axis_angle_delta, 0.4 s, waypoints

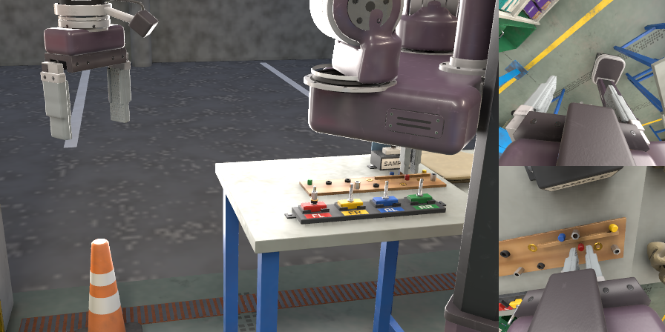R 169 -526 42, 0 0 -100, -72 -70 0, 18. L 323 432 357, 0 0 -100, 0 -100 0, 94. Base. Camera -262 970 562, 50 -80 -33, -85 -53 1

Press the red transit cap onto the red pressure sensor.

right position: 0.1 0.2 -1.8; rotation: 0.00 0.05 1.00 0.5
left position: 0.0 0.0 0.0
base: 0.0 0.0 0.0
